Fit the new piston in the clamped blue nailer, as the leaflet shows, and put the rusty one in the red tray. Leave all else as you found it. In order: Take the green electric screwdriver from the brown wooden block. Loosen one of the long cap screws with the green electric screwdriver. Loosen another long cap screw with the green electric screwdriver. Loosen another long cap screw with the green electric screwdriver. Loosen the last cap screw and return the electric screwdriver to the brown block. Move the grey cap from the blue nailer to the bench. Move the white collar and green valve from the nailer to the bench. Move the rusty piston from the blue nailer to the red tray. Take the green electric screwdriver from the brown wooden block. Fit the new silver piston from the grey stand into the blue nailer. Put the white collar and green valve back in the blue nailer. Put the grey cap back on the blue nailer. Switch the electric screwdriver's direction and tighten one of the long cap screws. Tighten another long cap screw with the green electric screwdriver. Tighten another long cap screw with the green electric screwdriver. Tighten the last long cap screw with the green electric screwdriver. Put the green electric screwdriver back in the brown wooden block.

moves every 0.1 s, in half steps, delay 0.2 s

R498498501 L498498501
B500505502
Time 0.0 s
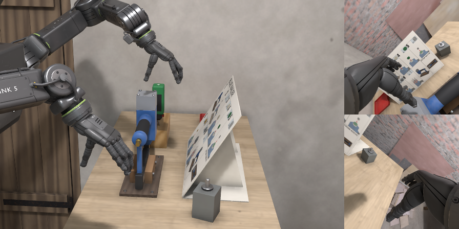C520 R465603462500600500599500485080t513490603i518589604m503590605r489590602l476588586e382561419 L492586573500600500401500515081t513510603i518411604m503410605r489410602l476412586e428543641

B499517507
B498533513
B497545518
B497550520
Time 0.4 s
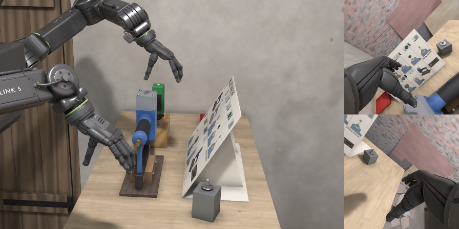C520 R467603470500600501599500487080t513490603i518589604m503590605r489590602l476588586e385561427 L492585581500600501401500513081t513510603i518411604m503410605r489410602l476412586e427543650

B497548519
L496498493 B498539515
B499524509
hold
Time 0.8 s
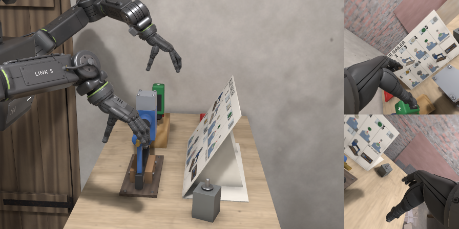C520 R473602500500600500600500492080t513490603i518589604m503590605r489590602l476588586e393561448 L492586612500600499400500508081t513510603i518411604m503410605r489410602l476412586e423543674

hold
hold
hold
hold
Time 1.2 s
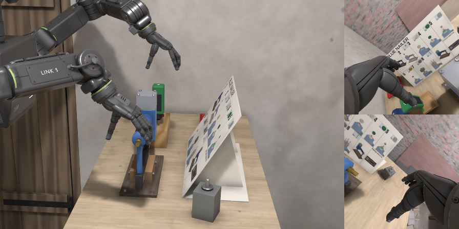C520 R473603499500600501600500493080t513490603i518589604m503590605r489590602l476588586e393561451 L492586612500600501400500507081t513510603i518411604m503410605r489410602l476412586e422542676

hold
hold
hold
R501494518505492496500 L492502517t500499500i500501500m500502500r500502500l500501501
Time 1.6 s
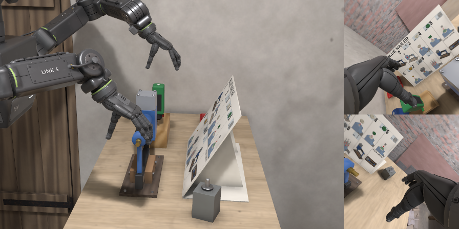C520 R474602501500600500600500493080t513490603i518589604m503590605r489590602l476588586e394561451 L492586614500600500400500507081t513510603i518411604m503410605r489410602l476412586e422543676

R505488542511484493500 L488504541t500496501i500505501m500505500r500505500l500503502
R511482572516476489500 L482508571500502500500t500496501i500505501r500505500
R515476591520468488500 L479510589t500494501m500501500r500504500l500503502
R517474601523464485500 L480510584t500498500m500502500
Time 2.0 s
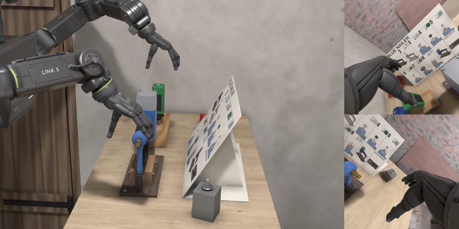C520 R475601506502600505600498499080t513490603i518589604m503590605r489590602l476588586e395560451 L491586618500600500400500507080t513508604i518415605m503414605r490414602l476414587e420545680

R518472605525462485500e536488519 L482508571500502500500t500499500
R521472606527460484500e539490520 L487506545
R521472606529460484500e542490524
R521472606528460482500
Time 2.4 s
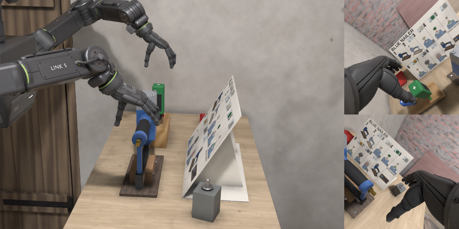C520 R478597524508598519597488521080t513490603i518589604m503590605r489590602l476588586e400559454 L488588631500600500400500508076t513505604i518416605m503416605r490416602l476416588e413551688

R521472606528460482500
R521472606528460482500
R520474604526462482500
R519478592523466485500
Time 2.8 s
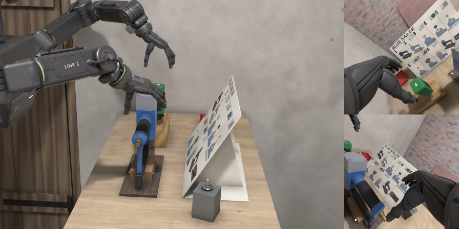C520 R482593539510594533590477537080t513490603i518589604m503590605r489590602l476588586e408558458 L488588631500600500400500509076t513505604i518416605m503416605r490416602l476416588e412551688

R514482573520474488500
R509486547514482492500
R502492524
hold
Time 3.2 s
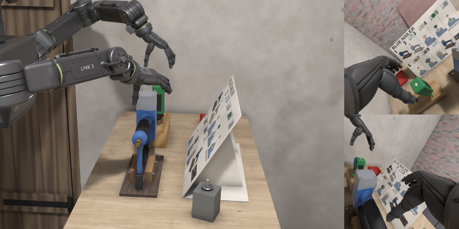C520 R485590552510589544582467547080t513490603i518589604m503590605r489590602l476588586e415560462 L488588631500600500400500509076t513505604i518416605m503416605r490416602l476416588e412551688

hold
hold
hold
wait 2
R496498499 L496496499
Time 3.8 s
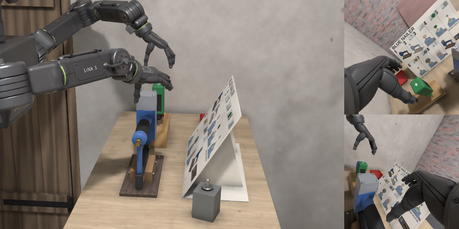C520 R485589554510588546581466548080t513490603i518589604m503590605r489590602l476588586e415560463 L488588631500600500400500509076t513505604i518416605m503416605r490416602l476416588e412551688

hold
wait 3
L498524501t500494500i500505500m500505500r500505500l500504502
L499552502e501512504
Re501492504 L499580504500498500500i500505500m500505500r500505500
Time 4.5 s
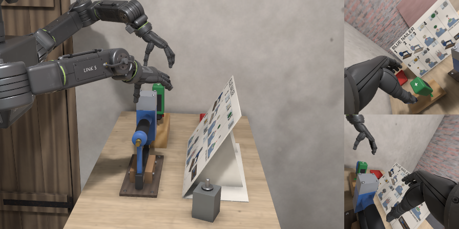C520 R485589554510588546581465548080t513490603i518589604m503590605r489590602l476588586e415560463 L488588631500600500400500509076t513505604i518416605m503416605r490416602l476416588e412552689

L499594504t500495500i500504500m500505500r500505500l501504502
L499600502499498498500t500494500i500505500m500505500r500505500l501504502
L496600501t500494500i500505500m500505500r500505500l500504501e513546509
L496590499t500495500i500505500m500505500r500505500l500504501e512544507
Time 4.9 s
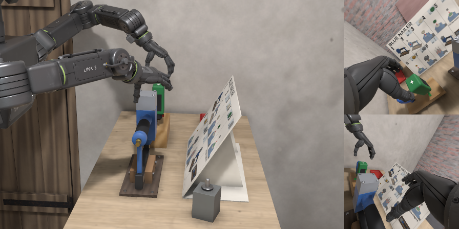C520 R485589554510588546581465548080t513490603i518589604m503590605r489590602l476588586e415559463 L488600632500600500400500508062t513498604i518423605m503423605r490423602l477422590e413555690

L496578499t500495500i500505500m500505500r500505500l500505500
L498560499t500495500i500505500m500505500r500505500l500502500
L498542499t500495500i500505500m500505500r500505500l499500499
Lt500496500i500505500m500505500r500505500l499498498
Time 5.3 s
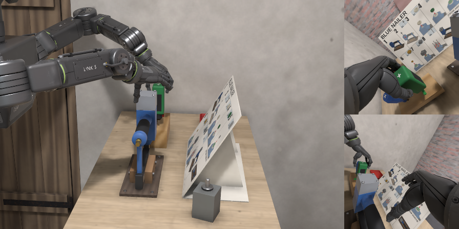C520 R485589554510588546581465548080t513490603i518589604m503590605r489590602l476588586e415559463 L488614632500600500400500507049t513491604i518429605m504429605r490429602l478430593e415561691

Lt500496500i500505500m500505500r500505500
Lt500496500i500501500m500502500r500505500
Lt499500500i500499500m500499500r500505500l500502499
Lt501486498i500508499m500504499l500508500
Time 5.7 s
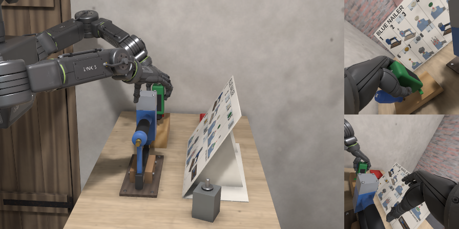C520 R485589554510588546581465548080t513490603i518589604m503590605r489590602l476588586e415559463 L488618632501600500400501507040t513487604i518434605m504434605r490435602l477430592e415563691

L498500501t502471492i500517497m500509498
L498500501t504461484i499523494m500513496
Lt504463485m500512497
Lt504462484i499525493m500515496r500503500l500503500
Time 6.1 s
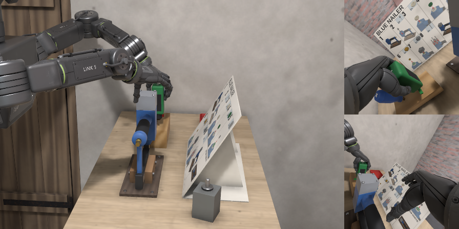C520 R485589554510588546581465548080t513490603i518589604m503590605r489590602l476588586e415559463 L488618632501600500400501507037t513484604i518435605m503434605r490439602l477437592e415563691

hold
Lr500506499
Lr500506498
hold
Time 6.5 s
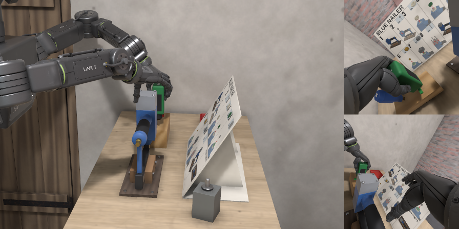C520 R484589554510588546581465548080t513490603i518589604m503590605r489590602l476588586e415559463 L488618632501600500400501507036t513483604i517435605m503435605r489440602l477440592e415563691

hold
L498488499
L498470499
L498430501t503462484r501501500
L498390499
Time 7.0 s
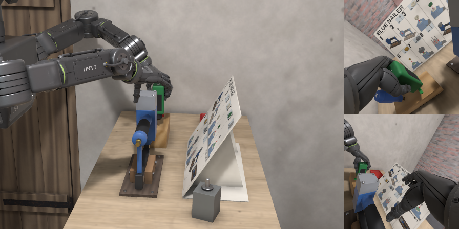C520 R485589554510588546581466548080t513490603i518589604m503590605r489590602l476588586e415559463 L488618632500600500400500507036t514483604i517435605m503435605r489444601l477440592e415562691

L496364493e495454489
L497350480500504500500e501444481
L497352457498510501500e512436468
L495360437498516501500e522436459
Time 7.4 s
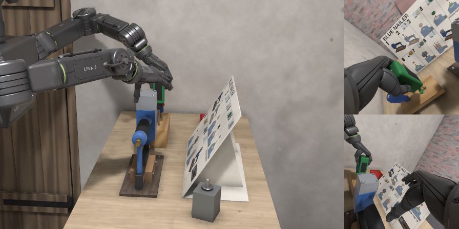C520 R485589554510588546580465548080t513490603i518589604m503590605r489590602l476588586e415559463 L488602632500600500400500507036t513483604i517435605m503435605r490444601l477440592e413557690

L494368419498520501500e527434449
L494374410498524501500e532434442
L493376407496524501500e526426435
L493376407496524501500e520422428
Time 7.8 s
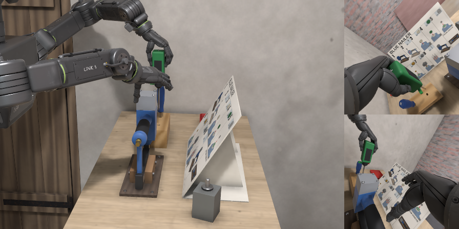C520 R485589554510588546581466548080t513490603i518589604m503590605r489590602l476588586e415559463 L488581622500600499401500515036t513483604i517435605m503435605r490444601l477440592e417547683

L493376407496524501500t502462484r500501500e514418422
L493382405496524501500e512422416
L493408400496524499500e518440421
L494442402496524499500e522460430
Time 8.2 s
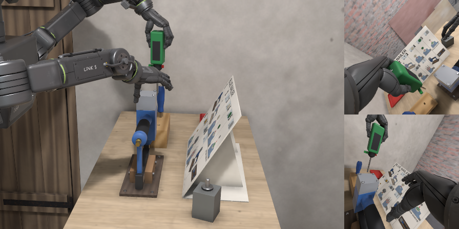C520 R485589554510588546581466548080t513490603i518589604m503590605r489590602l476588586e415559463 L487562608498600498404499528036t513483604i517435605m503435605r490444601l477440592e420534671

L495478429
L495502460
L496508485r500500501
hold
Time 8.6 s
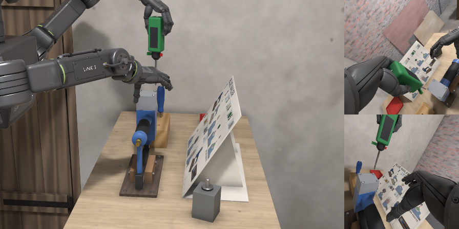C520 R485589553510588546581465548080t513490603i518589604m503590605r489590602l476588586e415559463 L487553594498600496408499539036t513483604i517435605m503435605r489444601l477440592e422529663

L496502501
Lr500497500
hold
hold
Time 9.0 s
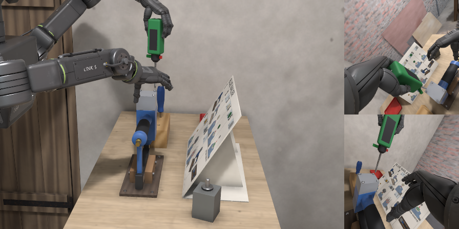C520 R485589554510588546581465548080t513490603i518589604m503590605r489590602l476588586e415559463 L487555593498600496408500540036t512483604i517435605m503435605r489443602l477440592e422529663

L497500505504502501500r501503499
L498500507506502500500
L498500507506502500500
hold
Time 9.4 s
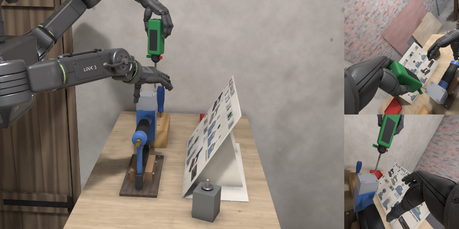C520 R485589553510588546581465548080t513490603i518589604m503590605r489590602l476588586e415559463 L487555593498600497408499540036t512483604i517435605m503434605r489443602l477440592e422529663

hold
hold
L496498501
L496504501499500502500
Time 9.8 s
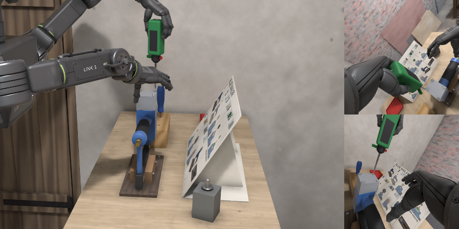C520 R485589553510588546581465548080t513490603i518589604m503590605r489590602l476588586e415559463 L487555594497600499409498541036t512483604i517435605m503435605r489443601l477440592e423529663

L496510501m501516495r500501500
L496514501497500503500
L496514501498500501500
L496514501
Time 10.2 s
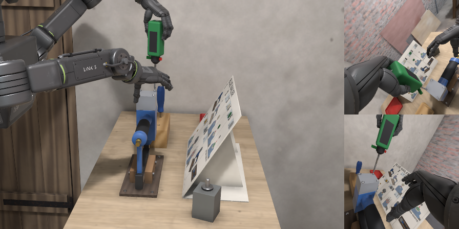C520 R485589553510588546581465548080t513490603i518589604m503590605r489590602l476588586e415559463 L487557594496600498409497541036t512483604i517435605m503435605r489443602l477440592e423530663

L496516501
L498516501
Lr500500501
L501512502
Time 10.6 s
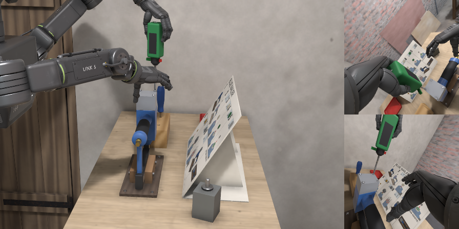C520 R484589553510588546580465548080t513490603i518589604m503590605r489590602l476588586e415559463 L486558594497600498409499541036t511483604i517435605m503435605r489443602l477440592e423531664

Lr500499501
L501514502r500496501
hold
hold
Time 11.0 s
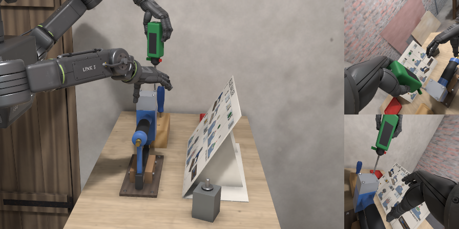C520 R484589553510588546580465548080t513490603i518589604m503590605r489590602l476588586e415559463 L486558594497600498409499541036t511483604i517435605m503434605r489443603l477440592e423531664

Lt506463484r500500499
Li500525493r500502499
hold
Lr500503500
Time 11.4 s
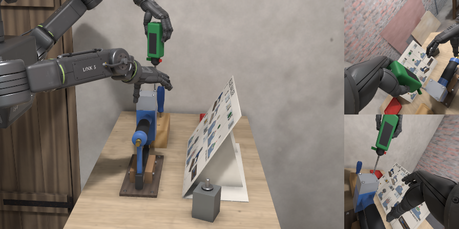C520 R484589553510588546580465548080t513490603i518589604m503590605r489590602l476588586e415559463 L486558594497600498409498541036t511483604i517435605m503434605r489442602l477440592e423531664

hold
Lt505462484r500499500
Lr500495501
hold
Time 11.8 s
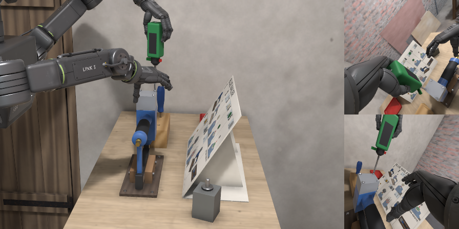C520 R484589553510588546580465548080t513490603i518589604m503590605r489590602l476588586e415559463 L486558594497600498409498541036t512483604i517435605m503435605r489444602l477440592e423531664

L501512502m500515496r501500500
Lr501505499
hold
hold
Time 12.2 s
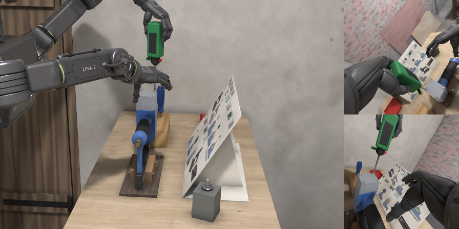C520 R484589553510588546580465548080t513490603i518589604m503590605r489590602l476588586e415559463 L487558594497600498409498541036t512483604i517435605m503435605r489441603l477440592e423531664

Lr500499500
hold
hold
L499514502r500502499
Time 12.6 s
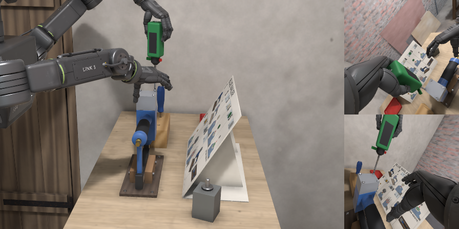C520 R484589553510588546580465548080t513490603i518589604m503590605r489590602l476588586e415559463 L487557594497600497409498541036t512483604i517435605m503435605r489442602l477440592e423531664

hold
L499514502
hold
L501514502i500524494m501513497r501504499
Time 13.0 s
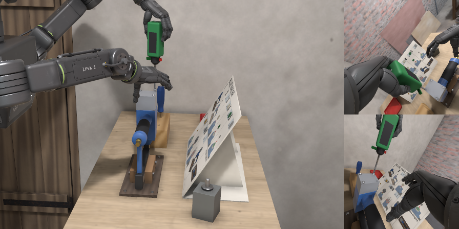C520 R484589553510588546580465548080t513490603i518589604m503590605r489590602l476588586e415559463 L486557594497600497409498541036t512483604i517435605m503435605r489443602l477440592e423531664

hold
hold
Lm500514497r500499500
Lr500497501
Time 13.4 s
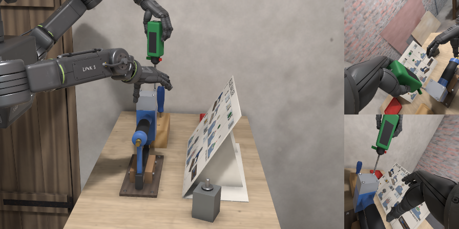C520 R484589553510588546580465548080t513490603i518589604m503590605r489590602l476588586e415559463 L486557594497600497409499541036t512483604i518435605m504434605r490445601l477440592e423531664

hold
Lr500501500
hold
hold
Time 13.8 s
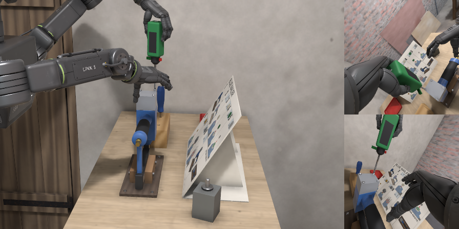C520 R484589553510588546580465548080t513490603i518589604m503590605r489590602l476588586e415559463 L487557594497600497409499541036t512483604i518435605m504434605r490443602l477440592e423531664

Lt506462483r500499500
hold
L499508502
L499494502r500501500
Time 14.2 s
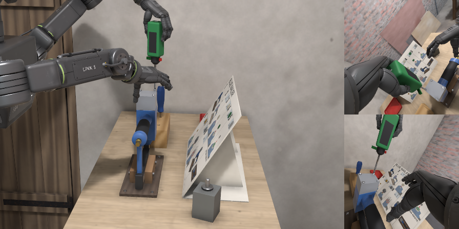C520 R484589553510588546580465548080t513490603i518589604m503590605r489590602l476588586e415559463 L487557594497600497409499541036t512483604i518435605m504434605r489444602l477440592e423531664

L499484496
L497482482
L495484466t505463484i499525493m500515496r500499500
L492488446
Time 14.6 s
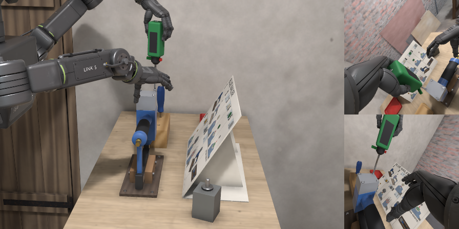C520 R485590554510588546581466548080t513490603i518589604m503590605r489590602l476588586e415559463 L487556593496600498409497541036t513482604i518434606m504434605r489444602l477440592e423530663

L492496440500498500500
L493502446r500501500
L496506462e510490468
L496504478498500501500
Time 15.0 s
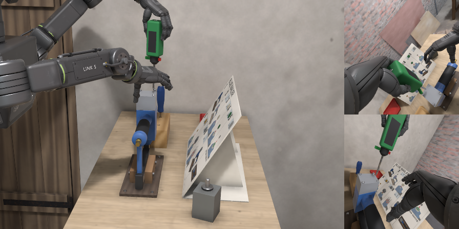C520 R484589553510588546580465548080t513490603i518589604m503590605r489590602l476588586e415559463 L486555585496600498408497540036t513483604i518434606m504434605r489443602l477440592e426528656

hold
Lr500499500
hold
hold
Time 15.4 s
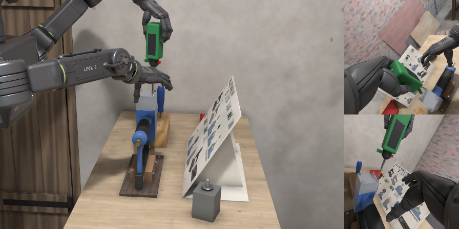C520 R485589553510588546580465548080t513490603i518589604m503590605r489590602l476588586e415559463 L486556582496600498408497540036t513483604i518434606m503434605r489444602l477440592e426527655

L494494502499500498500
L492490502499500496500r500501500
hold
hold
Lr500499500
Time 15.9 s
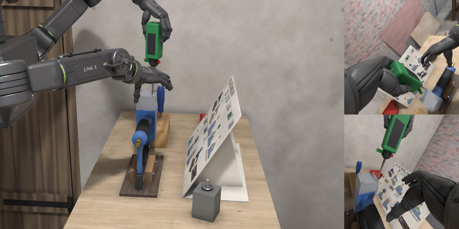C520 R485589553510588546581465548080t513490603i518589604m503590605r489590602l476588586e415559463 L486555582497600497408498540036t513483604i518434606m503434605r489444602l477440592e425527655

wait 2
L497500503501500498500t504463484r500501500
L495506504
L495510504501500496500
L496514501r500499500
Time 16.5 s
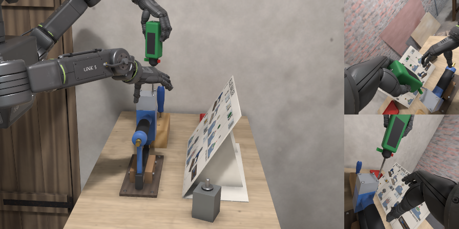C520 R485589553510588546581465548080t513490603i518589604m503590605r489590602l476588586e415559463 L486555582498600497408499540036t513483604i518434606m503434605r489444602l477440592e425527655

L496516501
L496516501
L496516501r500501500
L498518501
